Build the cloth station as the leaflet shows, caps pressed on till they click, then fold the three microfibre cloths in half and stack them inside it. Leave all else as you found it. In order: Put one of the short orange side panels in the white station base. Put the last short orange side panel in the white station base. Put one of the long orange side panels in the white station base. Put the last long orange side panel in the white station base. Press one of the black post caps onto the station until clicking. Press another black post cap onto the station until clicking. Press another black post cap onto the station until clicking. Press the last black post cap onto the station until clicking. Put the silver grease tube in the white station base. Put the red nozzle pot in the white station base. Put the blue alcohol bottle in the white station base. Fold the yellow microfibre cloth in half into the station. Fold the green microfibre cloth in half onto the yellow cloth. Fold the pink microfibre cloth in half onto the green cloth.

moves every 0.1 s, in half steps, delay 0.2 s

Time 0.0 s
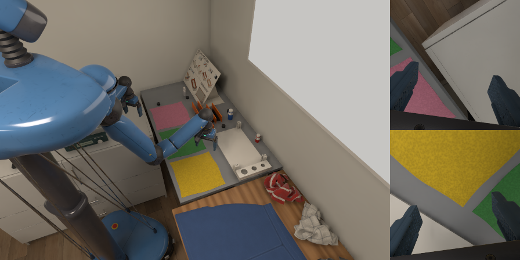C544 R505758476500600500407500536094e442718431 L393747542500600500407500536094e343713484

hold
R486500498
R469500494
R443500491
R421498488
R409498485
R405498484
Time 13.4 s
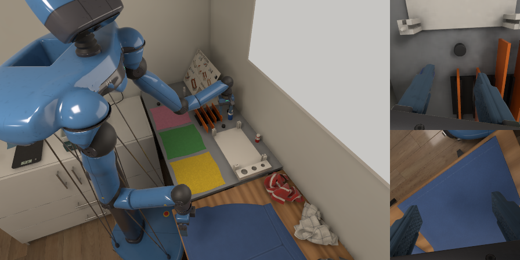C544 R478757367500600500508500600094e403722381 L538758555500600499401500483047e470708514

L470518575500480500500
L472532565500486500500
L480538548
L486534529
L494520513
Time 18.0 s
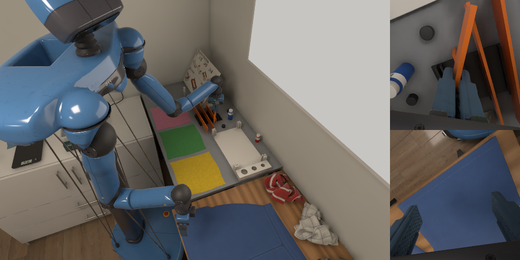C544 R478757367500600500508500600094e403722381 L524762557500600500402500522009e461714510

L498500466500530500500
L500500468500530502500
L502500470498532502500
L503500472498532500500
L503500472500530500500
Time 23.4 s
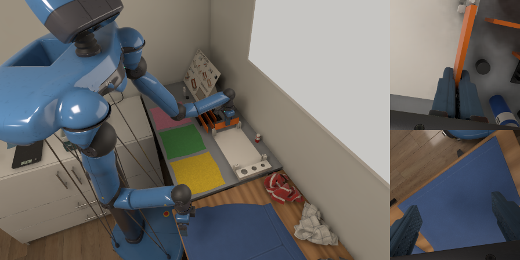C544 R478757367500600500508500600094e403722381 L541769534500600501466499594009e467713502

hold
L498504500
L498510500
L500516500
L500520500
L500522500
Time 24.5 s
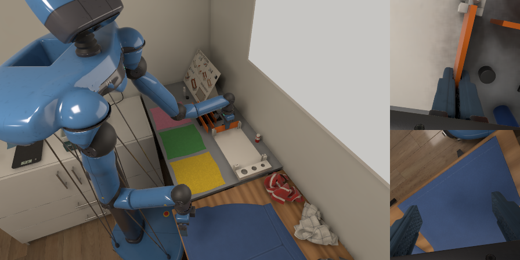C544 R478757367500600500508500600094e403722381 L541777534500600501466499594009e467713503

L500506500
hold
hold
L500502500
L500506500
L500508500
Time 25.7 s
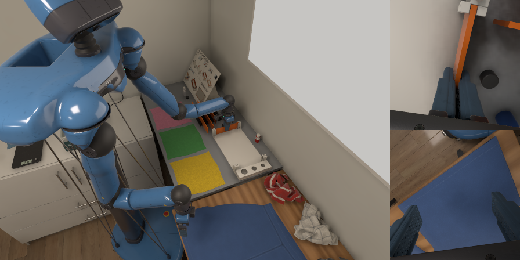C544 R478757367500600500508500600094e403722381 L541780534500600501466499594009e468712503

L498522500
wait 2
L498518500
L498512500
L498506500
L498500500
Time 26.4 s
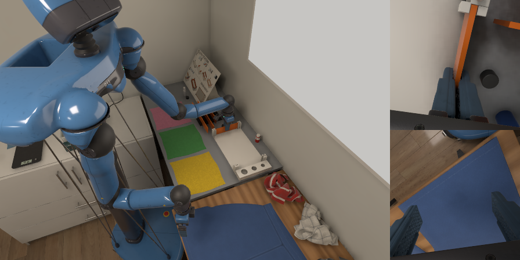C544 R478758367500600500508500600094e403722381 L541780534500600501466499594009e468712503

hold
hold
hold
L500500500500500502520
hold
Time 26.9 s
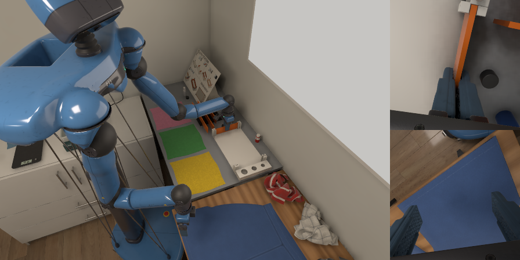C544 R478757367500600500508500600094e403722381 L541780534500600501466499594009e467713503

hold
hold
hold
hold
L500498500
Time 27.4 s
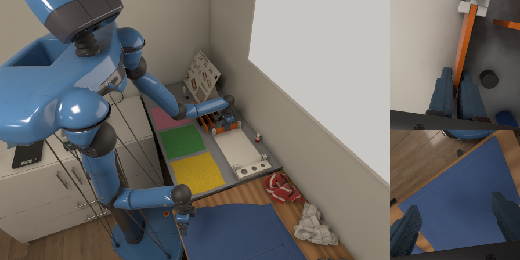C544 R478757367500600500508500600094e403722381 L541780534500600501466499594020e468713503

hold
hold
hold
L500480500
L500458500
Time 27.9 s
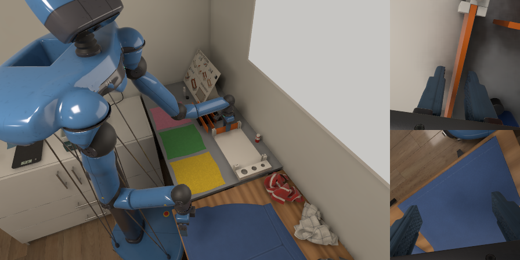C544 R478757367500600500508500600094e403722381 L541780534499600501466499594029e468712503

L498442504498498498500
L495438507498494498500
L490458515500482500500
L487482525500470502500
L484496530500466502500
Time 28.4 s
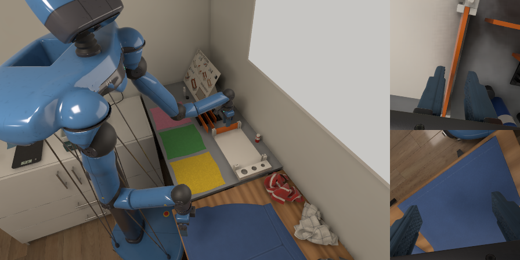C544 R478757367500600500508500600094e403722381 L540767536501600500462500593029e467713503

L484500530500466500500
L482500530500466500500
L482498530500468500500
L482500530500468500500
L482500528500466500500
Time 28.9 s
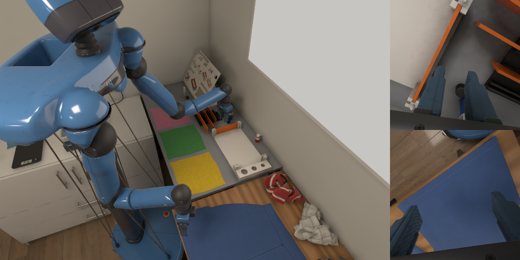C544 R478757367500600500508500600094e403722381 L536766543500600500437500578029e465713505

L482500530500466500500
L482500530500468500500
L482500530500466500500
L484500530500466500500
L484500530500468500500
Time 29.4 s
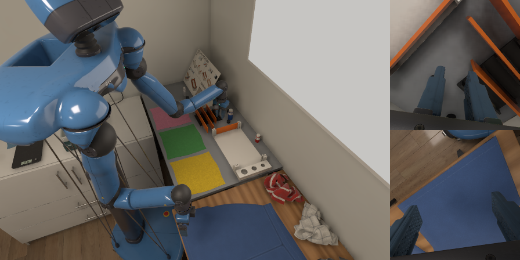C544 R478757367500600500508500600094e403722381 L531766551500600500416500554029e464713508

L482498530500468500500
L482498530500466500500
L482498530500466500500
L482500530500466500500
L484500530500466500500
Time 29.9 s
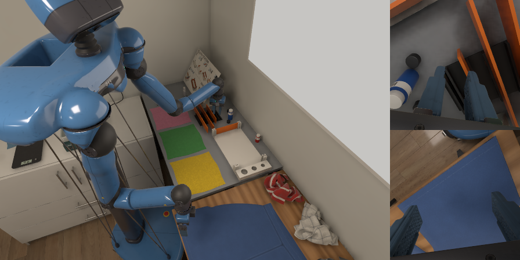C544 R478757367500600500508500600094e403722381 L526766560500600500403500524029e462713512

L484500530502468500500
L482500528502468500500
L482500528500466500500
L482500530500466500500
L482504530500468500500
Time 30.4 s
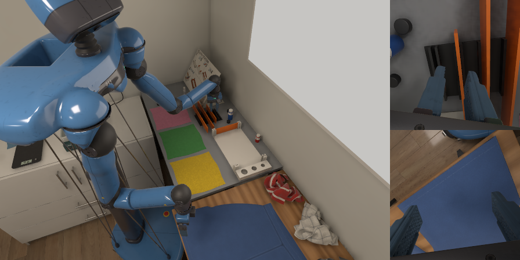C544 R478757367500600500508500600094e403722381 L522766568500600500400500492029e461712515

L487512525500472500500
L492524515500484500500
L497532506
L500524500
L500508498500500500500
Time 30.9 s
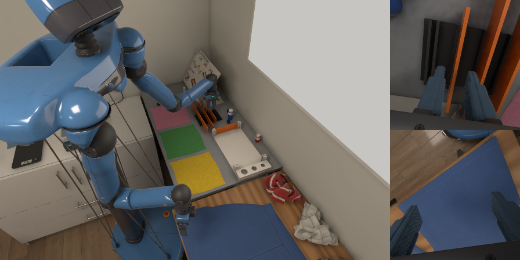C544 R478757367500600500508500600094e403722381 L518769575500600500406500466029e461711518

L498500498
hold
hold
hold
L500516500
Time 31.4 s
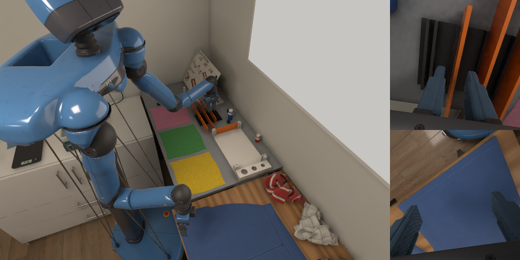C544 R478757367500600500508500600094e403722381 L518772575500600500406500466029e461711518

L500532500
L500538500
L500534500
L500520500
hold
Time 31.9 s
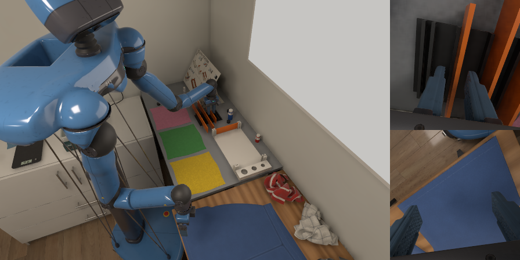C544 R478757367500600500508500600094e403722381 L518780575500600500406500466029e461710519

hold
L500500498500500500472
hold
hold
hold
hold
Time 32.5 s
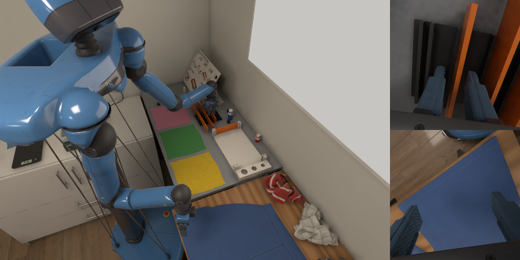C544 R478757367500600500508500600094e403722381 L518781575500600500406500466023e461710519

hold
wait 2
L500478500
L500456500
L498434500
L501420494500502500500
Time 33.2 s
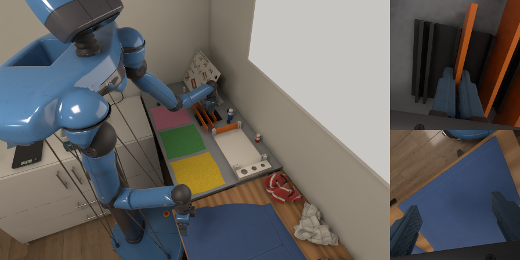C544 R478757367500600500508500600094e403722381 L518777575500600500406500466009e461711518

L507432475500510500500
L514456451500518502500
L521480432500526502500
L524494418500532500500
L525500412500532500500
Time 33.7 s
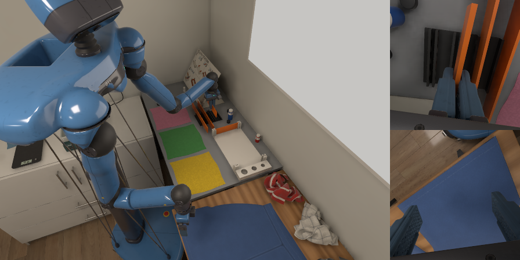C544 R478757367500600500508500600094e403722381 L519762569500600500404500473009e460712515

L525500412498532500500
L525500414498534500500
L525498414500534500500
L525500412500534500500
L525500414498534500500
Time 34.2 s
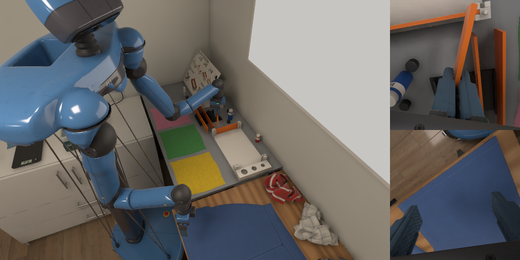C544 R478757367500600500508500600094e403722381 L526761546500600500400500504009e459716505

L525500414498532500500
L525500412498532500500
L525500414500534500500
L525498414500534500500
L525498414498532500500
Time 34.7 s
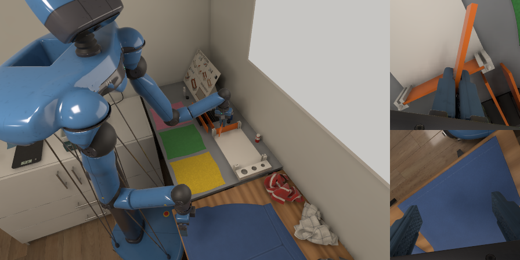C544 R478757367500600500508500600094e403722381 L534761522500600500406500535009e459717496

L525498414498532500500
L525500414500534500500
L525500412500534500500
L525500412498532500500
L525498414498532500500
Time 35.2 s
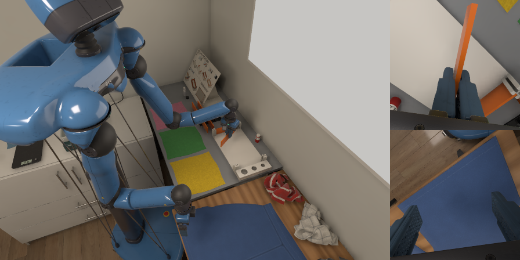C544 R478757367500600500508500600094e403722381 L541761498500600501423499563009e462717489

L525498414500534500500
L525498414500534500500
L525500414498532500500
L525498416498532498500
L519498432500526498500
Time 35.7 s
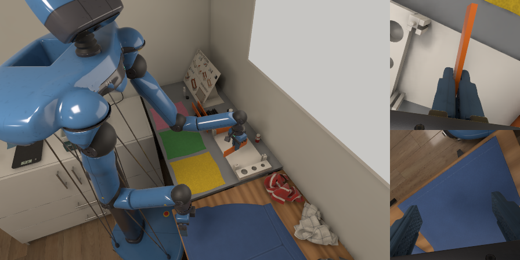C544 R478757367500600500508500600094e403722381 L548761474499600501447499585009e469714481

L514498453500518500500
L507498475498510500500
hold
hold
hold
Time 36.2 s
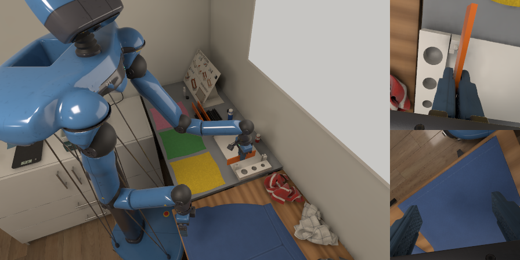C544 R478758367500600500508500600094e403722381 L553761457500600500466500594009e475710475

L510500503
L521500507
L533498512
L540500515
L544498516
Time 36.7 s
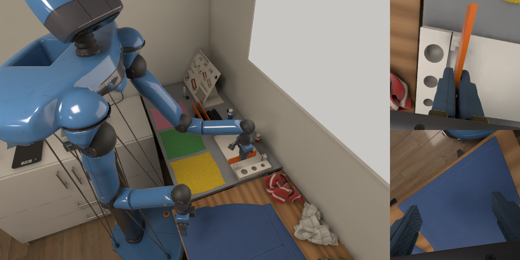C544 R478757367500600500508500600094e403722381 L555761458500600500466500594009e477709475

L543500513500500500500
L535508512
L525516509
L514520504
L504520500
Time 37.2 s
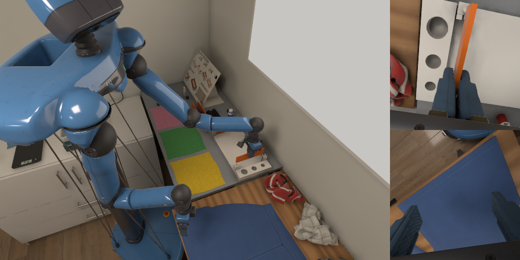C544 R478757367500600500508500600094e403722381 L567763463499600500466500594009e488700476

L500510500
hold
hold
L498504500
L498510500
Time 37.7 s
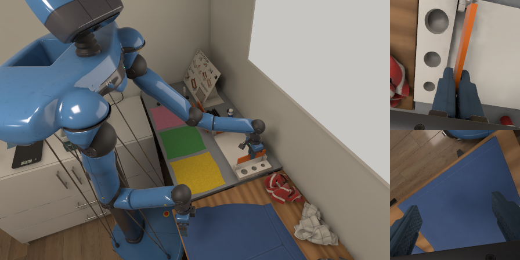C544 R478757367500600500508500600094e403722381 L568766463500600500466500594009e489699476

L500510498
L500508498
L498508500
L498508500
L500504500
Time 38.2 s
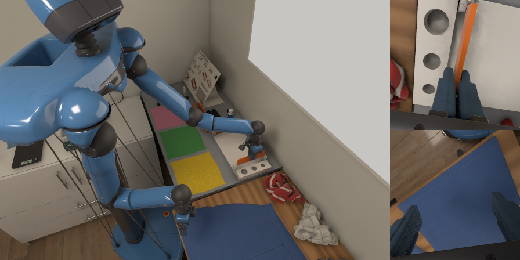C544 R478757367500600500508500600094e403722381 L568768463500600500466500594009e489699475

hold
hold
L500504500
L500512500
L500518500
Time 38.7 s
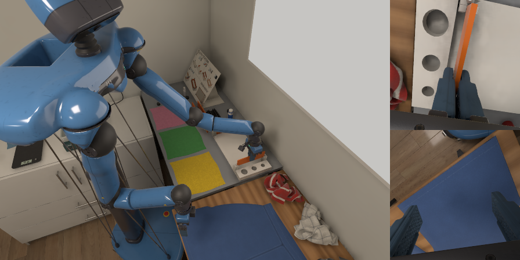C544 R478757367500600500508500600094e403722381 L567770463500600500466500594009e489699475

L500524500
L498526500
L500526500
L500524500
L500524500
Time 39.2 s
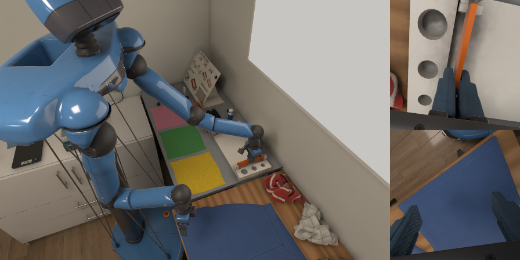C544 R478757367500600500508500600094e403722381 L567777463500600500466500594009e491697475

L500520500
L500512500
L500514502
hold
hold
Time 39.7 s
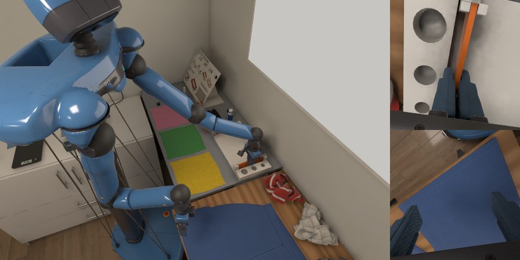C544 R478757367500600500508500600094e403722381 L567780463500600500466501594009e494694475

L500508502
L500502502
L500500500
hold
L500500500
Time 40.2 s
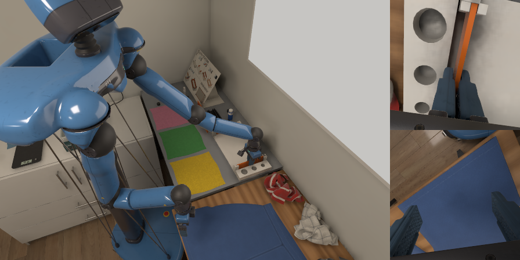C544 R478758367500600500508500600094e403722381 L567780463500600500466500594009e493695475

hold
L500500500500498500520
hold
hold
hold
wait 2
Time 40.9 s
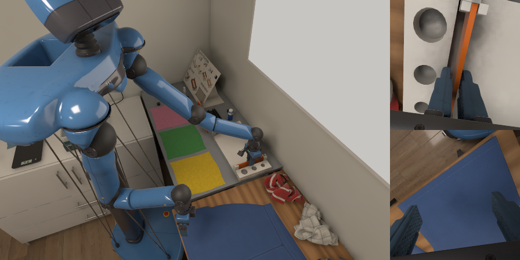C544 R478757367500600500508500600094e403722381 L567780463500600500465500594028e493696475

hold
hold
L500480500
L498458502
L493442509
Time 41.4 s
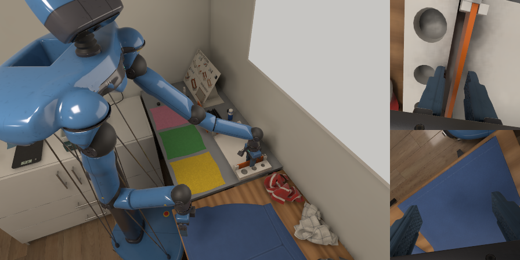C544 R478757367500600500508500600094e403722381 L567779463500600500465500594029e493696475

L485438520500494500500
L472456543500482500500
L458482563500472500500
L448496574500468502500
L448500580500466502500
